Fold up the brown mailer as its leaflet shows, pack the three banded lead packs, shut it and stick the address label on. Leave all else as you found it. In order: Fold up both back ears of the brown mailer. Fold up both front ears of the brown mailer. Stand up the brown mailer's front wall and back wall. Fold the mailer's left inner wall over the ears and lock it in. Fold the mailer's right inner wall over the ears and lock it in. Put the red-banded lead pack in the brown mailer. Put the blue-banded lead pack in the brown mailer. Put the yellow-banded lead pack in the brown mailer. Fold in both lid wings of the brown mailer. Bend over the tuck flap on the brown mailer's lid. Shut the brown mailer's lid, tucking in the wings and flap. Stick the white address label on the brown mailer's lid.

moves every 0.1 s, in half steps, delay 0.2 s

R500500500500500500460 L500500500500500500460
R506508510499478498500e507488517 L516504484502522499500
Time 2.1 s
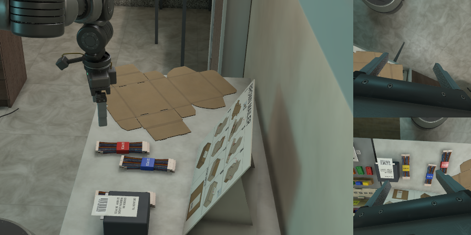C533 R455686541500600500476500597110e436595488 L395700725500600500476500597110e346606750

R515520526498444497500e518488538 L542510460503556498500
R525528539498418497500e524496553 L563516441503582498500
R528534544498410497500e523510551 L570518437503590498500
R528534544497410495500e521518548 L571518436505590497500
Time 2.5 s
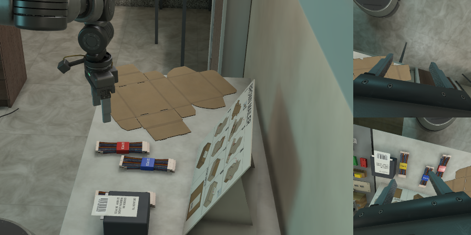C533 R456688544502600499454501589072e438594491 L399701720501600501499499600082e351606749

R525532543497410495500 L569518435505590497500
R523528544497408495500 L566516434505590497500
R524530546497408495500 L566518434504592495500
R525532548499408494500e514508548 L568516433504592495500e572502449
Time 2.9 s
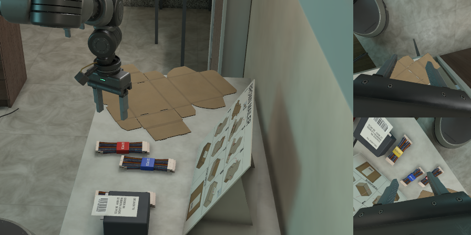C533 R462695553505600499411504545070e442596501 L413705707504600503557495582070e368607741

R526534545499408494500e509502527 L569516435505592497500e570500446
R525532543500408496500e510508545 L570516434503592498500e566500443
R523530544499408498500 L567516431501592497500e563506441
R523530547499408498500 L567516431501590497500e561500437
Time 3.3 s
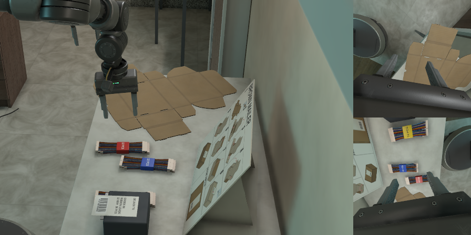C533 R467701562508600502402508484070e445599510 L427709694507600503595492532070e383608731

R521532548499408498500 L565518432499592498500
R523534547500408500500 L566518434500592500500
R524530546502408499500 L566516434500592500500
R523530544502408499500e504536544 L567518431500592500500
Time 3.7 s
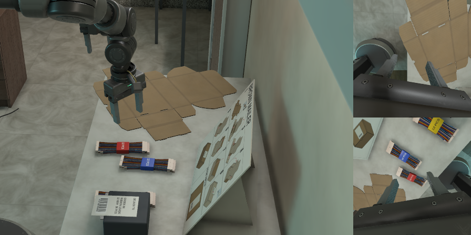C533 R472708571506600506430508429070e447601521 L440712681508600497595492470070e395609718

R521532544500408500500e502548547 L566518430499592498500
R522532545500408500500e499550554 L567516431499592498500
R522530545500408500500e495540563 L564516435501592497500e543518399
R516524535502430499500 L548512451502570499500
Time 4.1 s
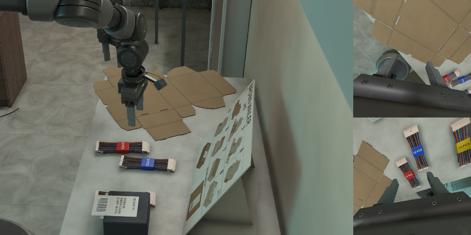C533 R476714580501600508485508402070e448607531 L453716667505600493560491420070e406611702

R508512518502462499500 L523508473500536500500
hold
hold
R497498499
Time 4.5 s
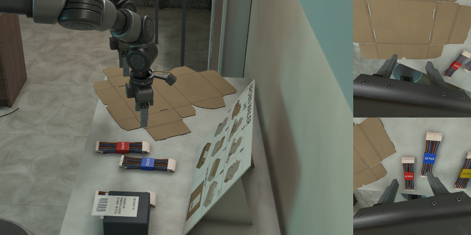C533 R479718585497600509524509403070e447613540 L461718659502600492524492403070e412613686

hold
hold
B500500504
B500500515
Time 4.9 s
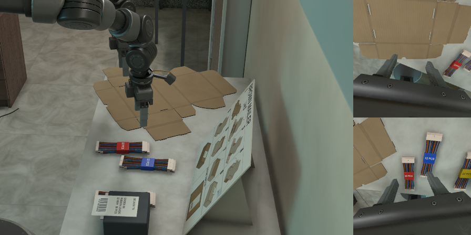C533 R479718585498600509524509403070e447613540 L461718659502600492524491403070e412613686

B500500531
R499498505 L497500506 B500500546
R498500508 B500500558
R498500508 B500500567
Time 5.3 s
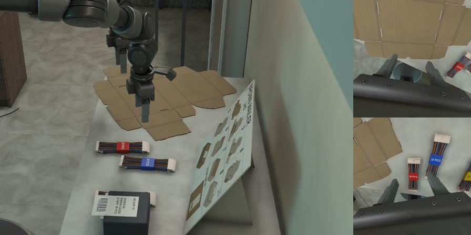C533 R479718594497600509530510405070e449613545 L457718666502600492530492405070e408613689

B500500572
L497498499 B500500573
R499498498 B500500572
B500500568
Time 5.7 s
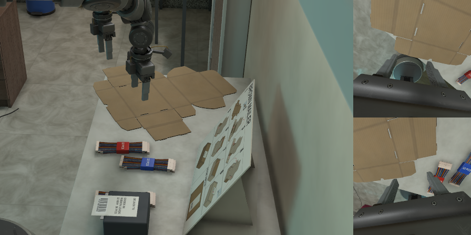C533 R475718627495600508548509413070e455613571 L439718693504600492548491413070e388613705

B500500559
B500500549
R501500497 B500500535
R501500495 L504498495 B500500520
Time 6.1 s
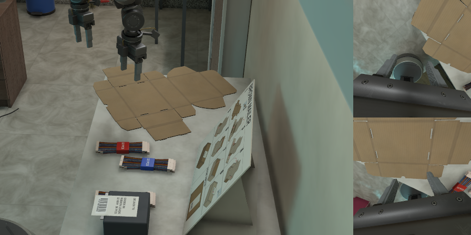C533 R465718656494600507564509424070e456613598 L417718714506600493564491424070e363613716

R503500494 B502500506
L504500495 B510500499
B523500498
B536500499
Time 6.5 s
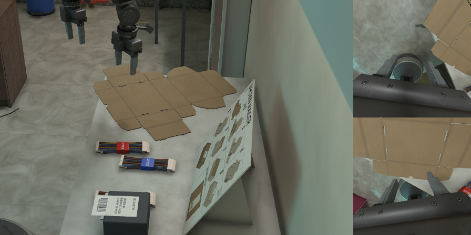C533 R462718663494600507568509427070e456613608 L411718718506600494568491427070e355613719

R507506508 B546500500
B552500500
B557500500
B557500500
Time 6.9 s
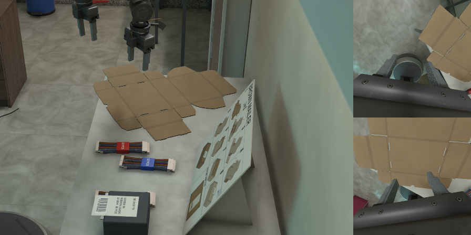C533 R474718673494600507567509427070e466613616 L423718729506600494568491427070e365613727

B556500500
B550500500
B541500500
B530500500
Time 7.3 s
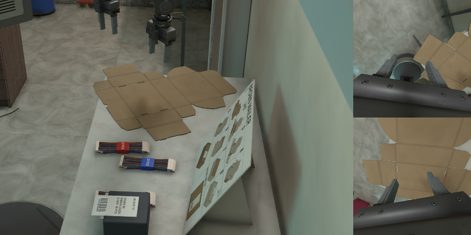C533 R492718689494600507567509427070e484613633 L441718745506600494568491427070e383613744

B518500500
B507500497
B500500486
B499500469
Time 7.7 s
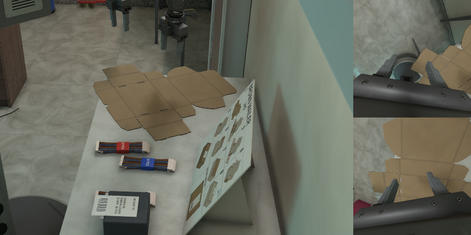C533 R501719698493600506567509427070e494613642 L450719754505600493568491427070e393613753

R500498496 L502496496 B500500452
R507504496500502500500 L510502497500502500500 B500500441
B500500435
L502500496 B500500435
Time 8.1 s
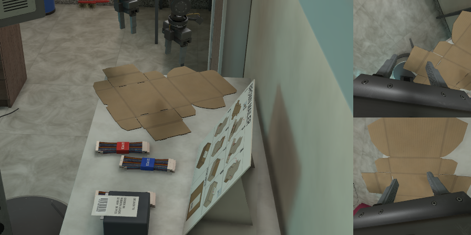C533 R506717682495600507560509420070e495613631 L461718743505600493560491420070e403613750

R496496498 B500500441
B500500453
R497498502 L496498505 B500500469
B500500486
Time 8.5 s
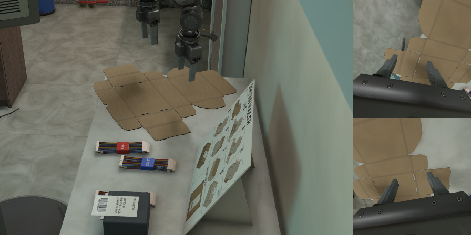C533 R515718653496600508543509410070e493613605 L482718721504600492543491410070e426613739

R501502509 L498502508
hold
hold
R499498498500498500500
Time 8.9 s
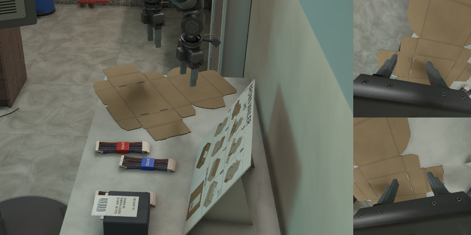C533 R516718648496600508540509409070e492613597 L485718717503600492540491409070e432613735

hold
hold
R500500500
hold
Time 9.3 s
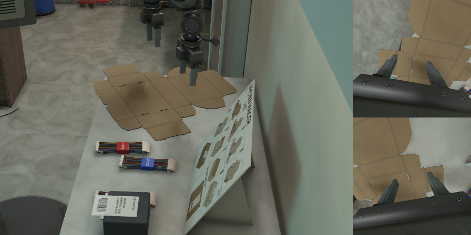C533 R516718648496600508541509409070e492613598 L485718717504600492540491409070e432613735

hold
hold
hold
R500510500e500510500 L500510500e500510500
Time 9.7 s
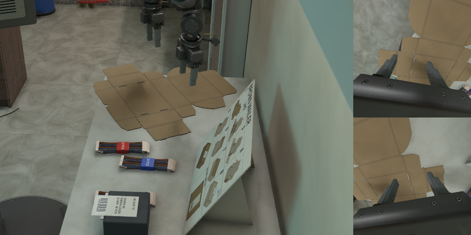C533 R516718648496600508541509409070e492613598 L485718717504600492540491409070e432613735

R500526500e500526500 L500526500e500526500
R498544501e500544500 L498544501e500544500
R500554500e498552501 L500554500e501552497
R500554500e499550503 L500554500e501552497
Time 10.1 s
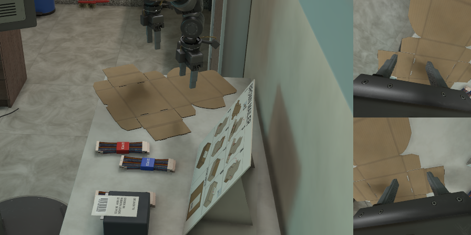C533 R515721648496600508541509409070e492615598 L485721717504600492540491409070e432616735

R500548500e498548501 L500548500e500546500
R500540500e502542499 L498540501e499542503
R500526500e502530496 L500526500e499530503
L500510500
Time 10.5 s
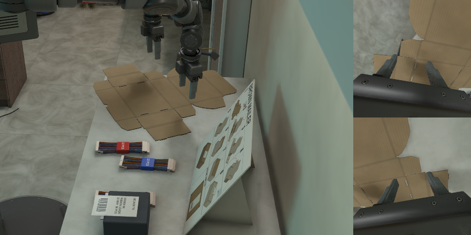C533 R516732648496600508541509409070e492625598 L485732717504600492540491409070e432625735

hold
hold
R497500499
hold
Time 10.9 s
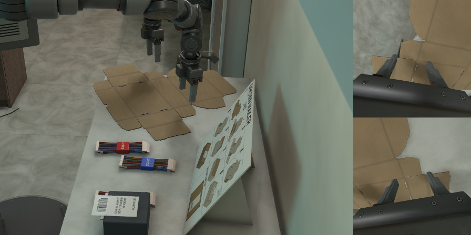C533 R516734648496600508541509409070e492629598 L485734717504600492540491409070e432629736

R500506500 L500506500
R498540504 L497538502500498500500e498542497
R495574507500498500500e484570521 L492572502
R495578507 L492578502500496500500
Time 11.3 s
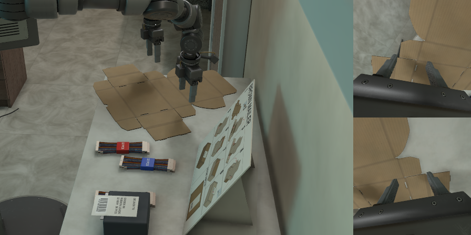C533 R516735648496600508541509409070e492629598 L485734717504600492540491409070e432629735

R499558505 L498556504
R499536503 L498534501
R497526499 L497526499
R500522500 L499522498
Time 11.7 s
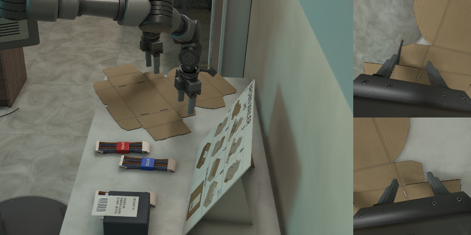C533 R515748649496600508542509409070e489641602 L484748718504600492542491410070e431640733

R500522500 L500522500
R503514501 L501514502
R500506500
hold
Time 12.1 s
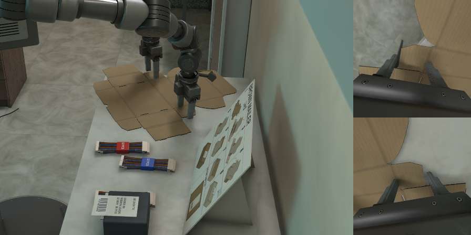C533 R515752649496600508541509409070e487645604 L483752718504600492542491410070e431645731

hold
hold
hold
R499506503500498500500 L501500497503500501500
R499506505497498499500 L503502494504500502500
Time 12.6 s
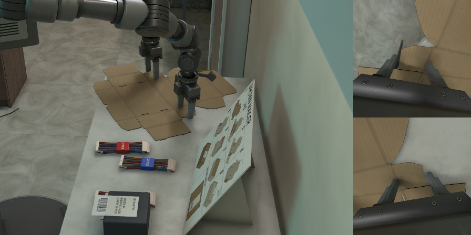C533 R515752649497600507541508409070e487645604 L483752718504600492542491410070e431645730

R495506512 L506502487504500502500e506512478
R492504518 L507502484e503514482
L506500490
R494500513
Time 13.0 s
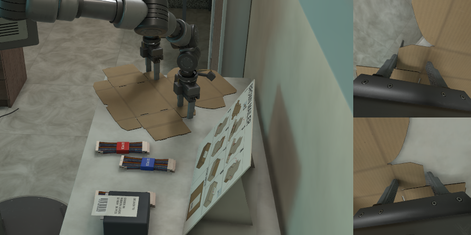C533 R515752650498600505542505409071e486645607 L484752716503600494542494410070e432646728

R494494513500498500500 L504492495503500501500
R494484510496500498500 L503484494505500501500
R494476510493500495500e497490515 L505476488509500504500
R492470514490500494500e494490522 L505472485510502506500
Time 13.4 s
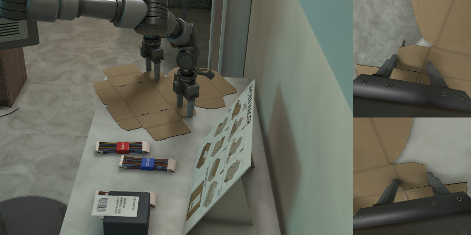C533 R514752651498600503542503409071e485645608 L484752716502600497543496410071e432647726

R489470518488498495500 L508470482513502506500
R493474516491498496473 L507474484509500504473
R506492490510500506500 L494492510490500494500
R519514461531500514500 L479516540469500486500
